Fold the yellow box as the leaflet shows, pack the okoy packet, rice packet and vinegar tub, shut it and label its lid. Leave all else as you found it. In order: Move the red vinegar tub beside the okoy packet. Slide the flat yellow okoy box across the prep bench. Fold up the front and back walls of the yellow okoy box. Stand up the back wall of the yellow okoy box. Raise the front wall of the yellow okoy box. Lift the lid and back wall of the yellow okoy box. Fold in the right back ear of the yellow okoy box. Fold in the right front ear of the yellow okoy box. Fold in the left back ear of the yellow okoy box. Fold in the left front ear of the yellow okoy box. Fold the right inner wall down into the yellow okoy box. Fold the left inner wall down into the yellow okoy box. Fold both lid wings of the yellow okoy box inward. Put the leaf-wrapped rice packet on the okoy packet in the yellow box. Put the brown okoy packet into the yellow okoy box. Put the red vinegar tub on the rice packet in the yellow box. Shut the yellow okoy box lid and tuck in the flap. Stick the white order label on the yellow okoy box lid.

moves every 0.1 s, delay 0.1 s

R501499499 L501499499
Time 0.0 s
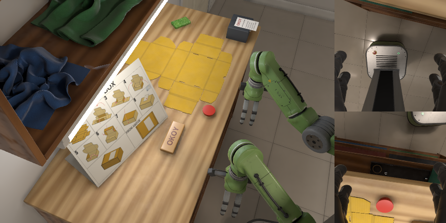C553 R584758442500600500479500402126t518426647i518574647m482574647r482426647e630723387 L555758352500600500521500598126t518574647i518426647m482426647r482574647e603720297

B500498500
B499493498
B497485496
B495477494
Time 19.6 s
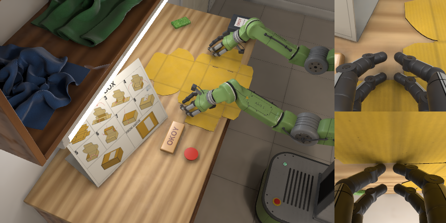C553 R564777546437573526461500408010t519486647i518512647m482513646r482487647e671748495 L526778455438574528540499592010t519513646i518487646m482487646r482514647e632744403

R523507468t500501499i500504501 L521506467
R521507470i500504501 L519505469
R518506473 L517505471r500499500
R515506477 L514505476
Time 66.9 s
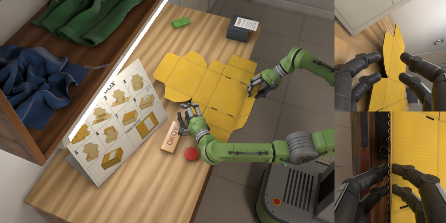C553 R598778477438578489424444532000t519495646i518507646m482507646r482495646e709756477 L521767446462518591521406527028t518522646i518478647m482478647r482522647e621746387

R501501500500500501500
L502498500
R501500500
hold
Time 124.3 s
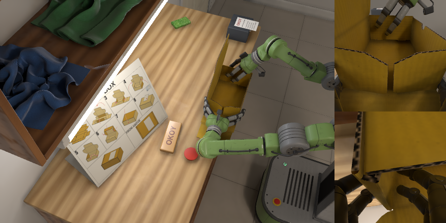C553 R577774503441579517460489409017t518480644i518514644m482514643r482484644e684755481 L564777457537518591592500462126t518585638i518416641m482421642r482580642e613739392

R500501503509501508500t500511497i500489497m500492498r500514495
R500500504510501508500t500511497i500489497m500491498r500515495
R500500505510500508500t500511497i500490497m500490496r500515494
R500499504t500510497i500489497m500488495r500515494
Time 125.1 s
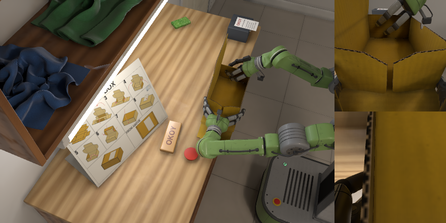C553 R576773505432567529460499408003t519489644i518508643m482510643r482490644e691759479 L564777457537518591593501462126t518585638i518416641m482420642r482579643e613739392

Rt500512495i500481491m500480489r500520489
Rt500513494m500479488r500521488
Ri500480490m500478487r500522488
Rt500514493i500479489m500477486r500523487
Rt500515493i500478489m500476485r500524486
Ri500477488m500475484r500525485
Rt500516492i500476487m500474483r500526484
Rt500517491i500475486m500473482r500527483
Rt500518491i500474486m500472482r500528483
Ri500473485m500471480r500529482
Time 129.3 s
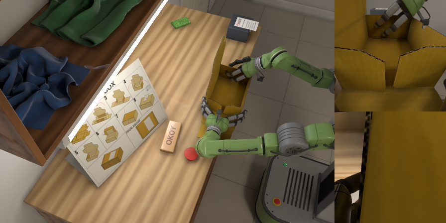C553 R576775505431567529460499408007t518486644i518510644m482511642r482489644e691759479 L565777457539518591592500461126t518592635i518408635m482409635r482592635e613739392

R502520500t500503499i500496499m500494497r501506497
R501522501501500502500t500506498i500492497m500497500r500508497
R500522502m500497500r500508497
R500521502t500504498i500494497r500507497
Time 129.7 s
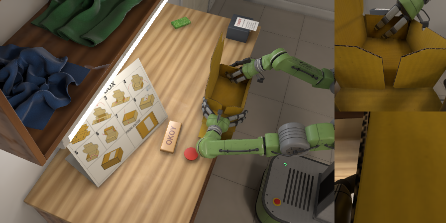C553 R577776505432567529460499409005t518487645i518508644m482511643r482489644e691759479 L565777457539518591592500461126t518592635i518408635m482409635r482592635e612739392

R499510503501500502500t500501499i500498499m500498499r500502499
R499496503501500501500t500499500i500501500m500500499r500499500
R498492503t500498500i500501500m500500499r500498500
R499492501501500504500t500498500i500501500m500501499r500498500
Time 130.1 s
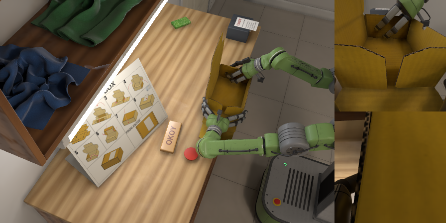C553 R576776505434569529460500409008t518486645i518510644m482512643r482488644e690759479 L564777457538518591592500461126t518592635i518408635m482409635r482592635e612739392

R506492498498500498500t500497500i500502500m500502500r500497500
R512489495495500491500t500496500i500505500m500505500r500495500
R514488494494500487500t500492501i500512501m500510502r500490501
R513490494494500485500t500493501i500513502m500509503r500490502
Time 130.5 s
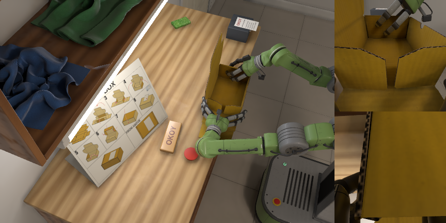C553 R579773504439575526459498409016t518481645i518513644m482515643r482484644e687756479 L565777457538518591592500461126t518592635i518408635m482409635r482592635e613739392

R509492496495499489500t500495501m500508503
Rt500497501i500505501r500496501
Rm500503501
hold
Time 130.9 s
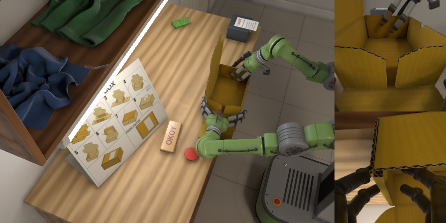C553 R582771502448583521460498408034t518475646i518524646m482524646r482475646e683753480 L564777457539518591592500461126t518592635i518408635m482409635r482592635e613739392

Ri500501500
hold
hold
L503498499
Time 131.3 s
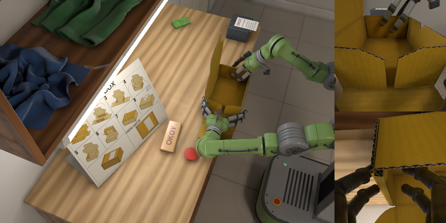C553 R582771502448583521460498408035t518474646i518525646m482525646r482475646e683753480 L565777457539518591592500461126t518592635i518408635m482409635r482592635e613739392

hold
hold
hold
hold
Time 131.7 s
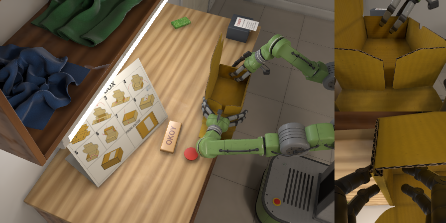C553 R582771502448583521460498408035t518474646i518525646m482525646r482475646e683753480 L565777457538518591592500461126t518592635i518408635m482409635r482592635e613739392

R495490503498497494500t500498500i500503500m500503500r500497500 L497498488t500502498i500498499m500497499r500502499
R489480506496495489500 L494497475
R488469506494495484500i500502500 L493495467i500498499
R489467501493496482500t500497500i500503500m500503500r500497500 L496494467t500496503i500503501m500503502r500497501
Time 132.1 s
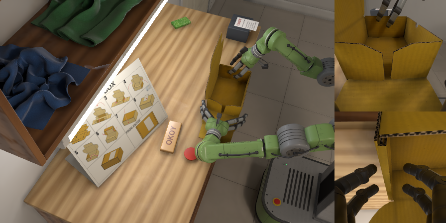C553 R579764504459590514465499407039t518473646i518528646m482528646r482472646e671745483 L563776448538518591592500461126t518594633i518406634m482406634r482594634e611737389

R486474485496498486500t500496500i500503500m500503500r500497500 L499492475499502505500t500490508i500509506m500509506r500491506
R482491469499499491500 L501492485499503509500t500487509i500512508m500511507r500488508
R482515467 L501491490499504511500t500488508i500511508m500511507r500489508
R485534475 L501492491499504511500t500489506i500511507m500512507r500489507
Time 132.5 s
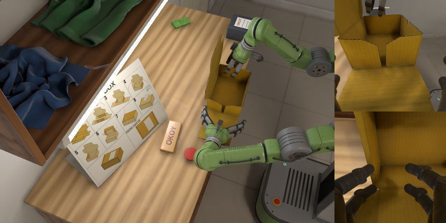C553 R572760494473596510466501406046t518469646i518531646m482531646r482470646e658735482 L562773440539523589590509458126t518581642i518417641m482416640r482583641e612735385

R490547487 L500492491498504512500t500491504i500512505m500511506r500489505
R495548497 L501493490498504512500t500493502i500512503m500510504r500488503
R500535501 L501493490499504512500t500495501i500510502m500509502r500490502
R502518502 L501493490499504511500t500496501i500511501m500511501r500489501
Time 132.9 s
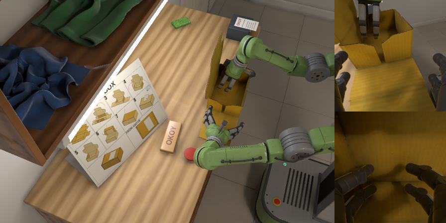C553 R569778491474596510466501406046t518469646i518531646m482531646r482469646e659741480 L562770436539531587585524453123t518571647i518432647m482429646r482569646e613734384

R502509501 L501493489498504511500t500496500i500510500m500513500r500489500
R502511501i500501501 L501494488498503511500t500494500i500504500m500505500r500495500
R502512501 L500495488499503512500t500491500i500503500m500504500r500496500
Rt501501500 L500496489499504512500t500498501i500507501m500507501r500493501
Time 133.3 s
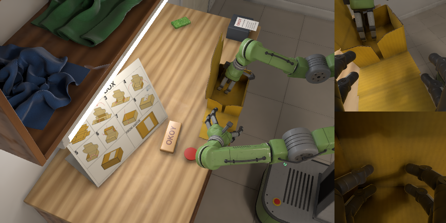C553 R568779491472595510466500406046t518468646i518530645m482531646r482469646e659742480 L562768430537539584578536449107t518563647i518440647m482439647r482560647e615733383

Ri500500501m500499500r500502500 L499494489498505514500t500487502i500527500m500527500r500473500
Rt500506500i500493500m500492499r500508499 L500495488497506517500t500499499i500502499m500503499r500497499e506496499
Rt500510498i500486498m500485497r500515497e502508500 L500495488497506519500t500495498i500500499m500500499r500499499e509494498
Rt500513498i500483497m500483496r500516496 L500495488498506520500t500494498i500500499m500500499r500500499e510496498
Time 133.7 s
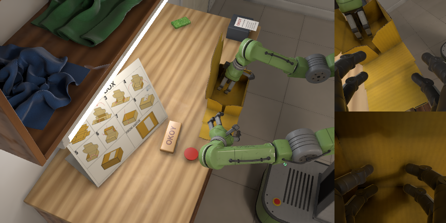C553 R568779491472596510467500406043t518469646i518529645m482524645r482477645e659742480 L561767425532550580563552442091t518557647i518450647m482451647r482549647e618732382

Rt500510498i500488498m500493498r500506498 L500495487498506520500t500489500i500511500m500511500r500489500e511498498
Rt501505500i500499501m500503501r500497501e504504500 L500494486497507521500t500487500i500512500m500512500r500488500e512498498
R502510500t501495502i500514504m500516504r500484504e504506501 L501495485497507521500t500488500i500512500m500512500r500488500e513499498
Rt501494502i500515503r500486503 L501496485497506520500i500512500m500512500r500488500e515503498
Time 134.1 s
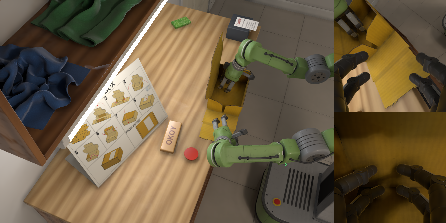C553 R569779491473596512466502406028t518473645i518518644m482521645r482478645e659742480 L561765419522561576539565435063t518542647i518462647m482462647r482537647e623732381

Rt501493502i500517503 L502497484497506520500t500494500i500505500m500505500r500495500
Rt501493502i500517503 L503499483497507521500t500491500i500505500m500505500r500495500
Rt501493502i500517503 L506504481497508524500t500493499i500511498m500511498r500489498
Rt501493502i500517503 L510512479497509528500t500480494i500532489m500532489r500469489
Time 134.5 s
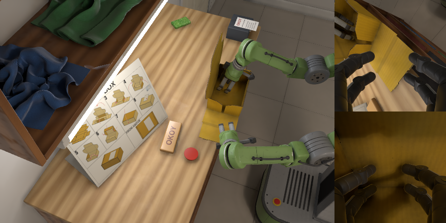C553 R568779491473596511467501406038t518472646i518526645m482531647r482469646e658743480 L562765411508569572511571430044t518532646i518472647m482472646r482527646e631737380

Rt501492502i500516503 L515526475496509531500t500497500i500501500m500501500r500501500
Ri500516503 L518534475496509531500t500501502i500491503m500491503r500510503
Rt501492502i500515503 L513525484497507520500t500506503
Rt500491502i500515503 L505509494499503508500
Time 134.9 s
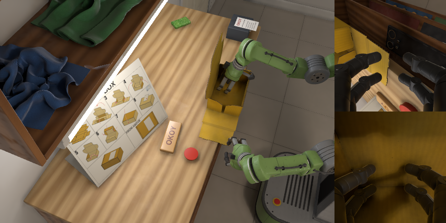C553 R568779491472596510467500406043t519471646i518530645m482531647r482469646e658743480 L567776401488572569475565428037t518528647i518475647m482475646r482526646e646750380

Rt500491502i500515503 L500501500
Ri500515503
Rt500491502i500516503 L499503502500501499500m500499500
L493520503503504494500
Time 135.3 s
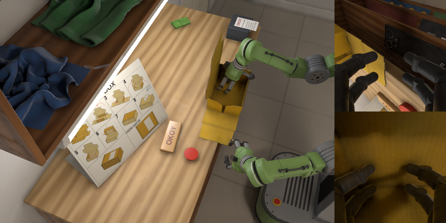C553 R568778491472596510466500406044t518470646i518530646m482531647r482469646e659743480 L567777401488572569474565428039t518528647i518473647m482473647r482527647e646751380

Rt500491502i500516503 L487540504507507489500
Ri500515503 L486551507510509487500
Rt501491502 L489549511511509487500
L496532520509507489500
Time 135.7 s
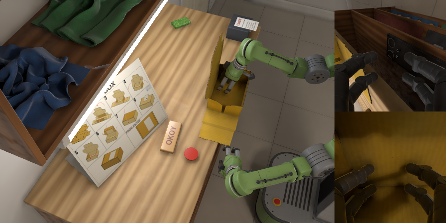C553 R568778491472596510467500406046t518469647i518531646m482531647r482469646e659743480 L563795404509562578478578441039t518528647i518473647m482472647r482527647e631750377

L502512525507505492500
L504489520503504496500
Rt500493501 L502471509t500502500i500497500m500498500r500503500
L501462504499502499500t500505500i500494500m500494500r500506500
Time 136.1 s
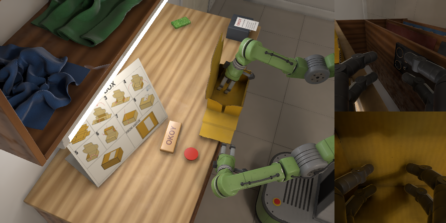C553 R568778491472596510467500406047t519468647i518531647m482531647r482469646e659743480 L564793411519556581481583447040t518528647i518472647m482472647r482528647e627748378

L501463504t500502500i500498500m500496500r500502500
L502463507500502498500t500506500i500494500m500491500r500506500
L503464511500503498500t500508500i500492500m500488500r500508500
Rt500494500 L504465517499503499500t500507500m500487499
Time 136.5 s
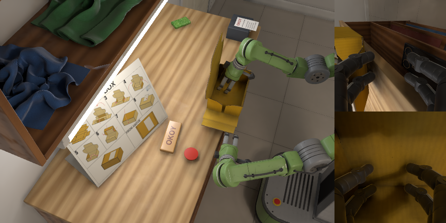C553 R568778491472596510467500406048t519468647i518531647m482531647r482469646e658743480 L565778414522556580482583447054t518536647i518465647m482464647r482535647e627741379

L505467521498502499500t500501500i500498500m500493499r500501500
Rt500495500 L505470524t500504500i500495500m500491499r500504500
L503474527499501500500t500505500i500495500m500491499r500505500
Rt500496500 L499477531498501501500
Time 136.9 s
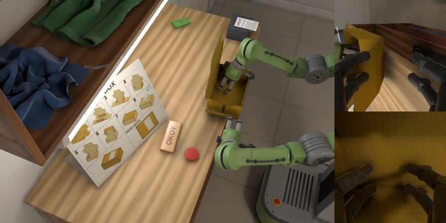C553 R568778491472596509467500406048t519467647i518531647m482531647r482469646e658743480 L567765423523558578481581445066t518541647i518459647m482455646r482540647e628736383

Rt500497500 L496480534497501501500
L494483535497499502500m500498501
Rt500498501 L493487536498497503500m500500501
L494491537498495505500m500501501
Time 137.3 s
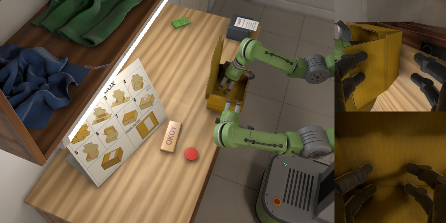C553 R568778491472596509467500406048t519467647i518531647m482531647r482469646e658743480 L564758437521562576480578441069t518543647i518458647m482452646r482542647e626735388

Rt500499500 L496494537498495506500m500502501
Rt500499500 L500499538497494506500m500502501
L503503538496494507500t500499500i500500499m500502500r500499500
L504509535490494510500m500500499
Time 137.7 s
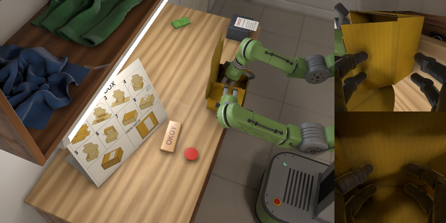C553 R568778491472596510466500406048t518467647i518531647m482531647r482469646e658743480 L563757452510567574477574436068t518543647i518459646m482454647r482542647e629739393

Rt500499500i500515502 L503515530484494513500t500494499i500508499m500508499r500491499
Rt500500501 L500519522476495515500t500483497i500523496m500524497r500475496
Rt500501500 L497522513472495517500t500477495i500531493m500532494r500469492
L495523509475495519500t500485498i500518497m500517498r500483497
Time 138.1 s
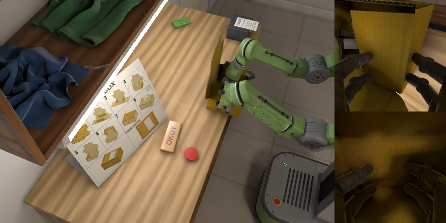C553 R568778491472596510466500406048t518467647i518532647m482530647r482469646e658743480 L562764460489586549470545416041t518532645i518475643m482475644r482527644e633741401

L495524508481495520500t500492500i500507500m500502500r500492499
L495522505488496521500t500497501i500499502m500493502r500498501
Rt500502500 L495519502494496521500i500500501m500495501r500497500
Ri500513502 L495514499497497520500t500489499i500510498m500506499r500487498
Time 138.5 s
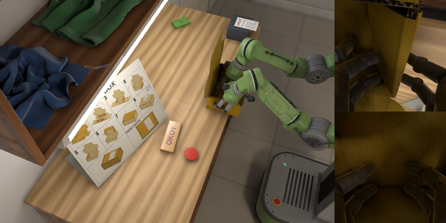C553 R569778491472596509466499406048t518469647i518533646m482531647r482469646e659743480 L559772461461587531467518407033t518528645i518479644m482476644r482524644e642749402

L495509496499497520500t500488498i500513497m500510498r500486497
Ri500511503 L493506494498498523500t500488498i500515496m500511498r500485497
L492503493497498524500t500489498i500515496m500510498r500485496
Ri500510503 L493502494497499517500t500490497i500518494m500508497r500486495
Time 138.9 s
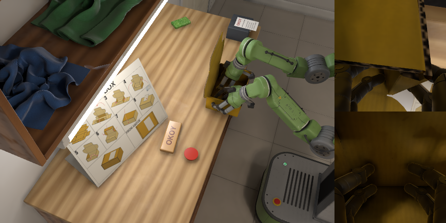C553 R568778491472595509466499406049t518470647i518534647m482531647r482469646e659743480 L557773459435571527467505406019t518517644i518482643m482487643r482515644e653756397

Ri500509502 Li500521492m500508497r500486494
Ri500508502 Lt500492497i500524491m500509496r500485493
Ri500507502 Li500525490r500483492
Lt500490496i500526490m500510496r500482492
Rt500498499i500506501 Li500527489m500511496r500481491
Ri500505501 Lt500489495i500528488m500512495r500480490
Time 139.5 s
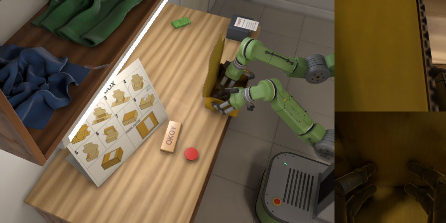C553 R568778491471595509466499406048t518470647i518534647m482531647r482469646e659743480 L556773459431568527466503406018t519516644i518482643m482488642r482514644e654757396

Lt500488495i500529487m500513495r500479490
Ri500505502 Lt500487495i500531486m500514494r500478489
Ri500505502 Lt499487494i500532485m500515493r500477488
Ri500504502 Lt499486494i500533484m500516492r500476487
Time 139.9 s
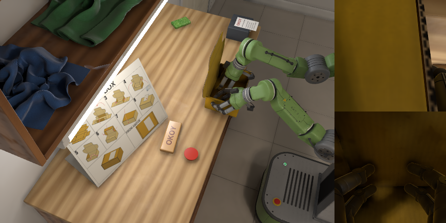C553 R568778491471595509466499406048t518470646i518533647m482531647r482469646e659743480 L556773459431567527466503406017t519516644i518482643m482488642r482514644e654757396

Rt500498501 Lt500485493i500534483m500517491r500475486
Ri500503502 Li500535482m500518491r500474486
Lt500484492i500535481m500519490r500473484
Ri500502502 Lt499483492i500532483m500519491r500472484
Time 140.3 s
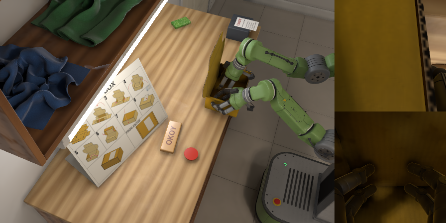C553 R568778491472595509466499406048t518470646i518533647m482531647r482469646e659743480 L556773459431567526467503406007t519513643i518491641m482490641r482511643e654757396

Li500526486m500519491r500473484
Ri500501502 Lt500485493i500522488m500520491
L499502498t500484492i500523487r500474484
Rt500497501i500500502 L499508498t500487493i500520489m500516492r500477486
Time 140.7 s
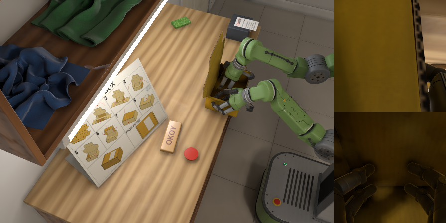C553 R568778491472595509466499406048t518469646i518533647m482531647r482469646e659743480 L556773458431567526467502406003t519512643i518493640m482490641r482510642e654757395

L498514498t500492496i500514494m500510496r500483491
L499519498499500500500t500495498i500510496m500506498r500487493
Ri500500501 L499524498499500500500t500496498i500507498m500505498r500490496
Rt501498500i500500501 L499527498499500500500t500497499i500505499m500503499r500493497
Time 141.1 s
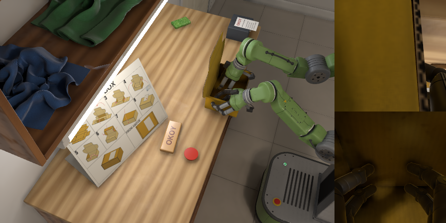C553 R568778491471595509466499406048t518469647i518533647m482531647r482469646e659743480 L556775458429565527467502406005t518512642i518492641m482489642r482510642e656758395

Ri500499501 L499525498499500500500t500498499i500504499m500502499r500495498
L499525498t500499500i500503500m500501500r500496499
L499522498t500499500r500496499
Rt500499500i500499500 L498510499500500501500t500499500i500501500m500501500r500498500
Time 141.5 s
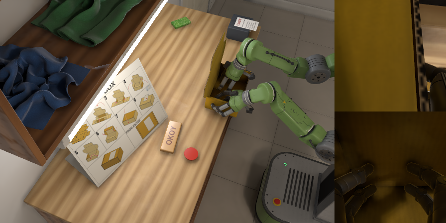C553 R568778491471595509466499406048t519468647i518532647m482531647r482469646e659743480 L556776458431567526467502406007t518513643i518491642m482488642r482511642e655757395

Ri500498500 L497496499500500501500t500500499i500500499m500500499r500500499
L497493499t500501500i500499499m500499500r500501500
Rt500500501 L498493499501500502500t500502500i500499499m500498500r500502500
L505495498499500496500t500503500i500499499m500498500r500502500
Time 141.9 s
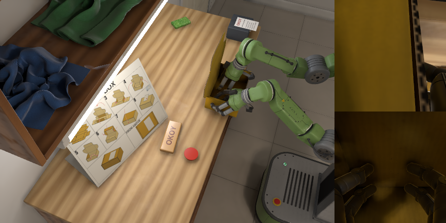C553 R568778491472596509466499406048t519468646i518533646m482531647r482469646e659743480 L555775458431568525467502406010t518514643i518488642m482486642r482512642e654757396

Ri500497501 L510492497496500489500t500504500i500497500m500497500r500504500
Ri500496501 L513490496495500485500t500502500m500497500
L513490496495500485500t500502501i500496501m500497501r500504501
L508494497496500489500t500505502i500492502m500495502r500507502
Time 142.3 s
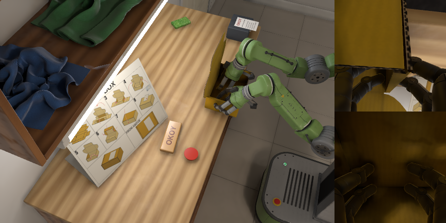C553 R568778491472596510466500406048t519468647i518533647m482531647r482469646e659743480 L561771456444580521467502406016t518518643i518485642m482483643r482516643e650753399

Rt499500501i500495501 L503497499t500506503i500491503m500493503r500508503
L501500500t500506502i500492503m500493503r500507503
Rt499501501 Li500495502r500505502
Lt500502501m500497501
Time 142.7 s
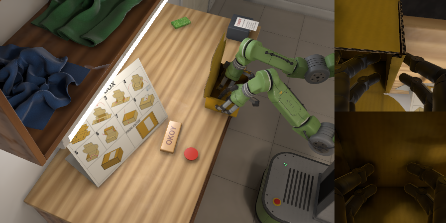C553 R568778491472596510466499406048t518469647i518533647m482531647r482469646e659743480 L562771456448583520467502406033t518525646i518476646m482475646r482524646e648751400

Rt500501500i500494500 Li500498501
hold
L499501501t500501500r500501500
hold
Ri500493500
L500500501
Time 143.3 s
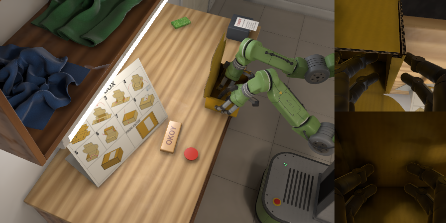C553 R568778490472596509466499406048t518468647i518532647m482531647r482469646e659743480 L561771456448583520467502406036t518526647i518474647m482474646r482526646e648751400

Rt500502500
L498496502499501498500t500502500i500498500m500498500r500502500
L494486503497503492500
Ri500492500 L491475505495504486500
L491466505493504483500
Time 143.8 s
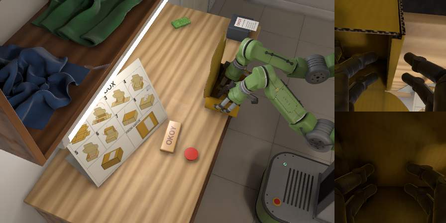C553 R568778490472596509466499406048t518468647i518532647m482531647r482469646e659743480 L559766457458589518464502407040t518528647i518473647m482473646r482528646e641745405

L490466497500503482500t500495500i500505500m500504500r500495500
L487475481516502484500
Rt500503500i500491500 L485488469528500485500t500495500i500505500m500504500
L484495467534500486500t500495500i500505500m500504500r500495500
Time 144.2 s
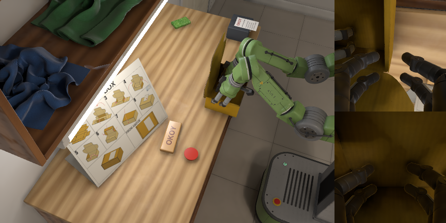C553 R568778491472596509466499406048t518469647i518533647m482531647r482469646e659743480 L555755451480591535464526410030t518523647i518477647m482476646r482523646e630735402

L480498472535500487500t500495500i500505500m500504500
Rt501503499i500490499 L474502479535500487500t500495500i500505500m500504500r500495500
L468504486535499487500t500495500i500505500m500504500r500495500
L462506491535499487500t500495500i500505500m500504500r500495500
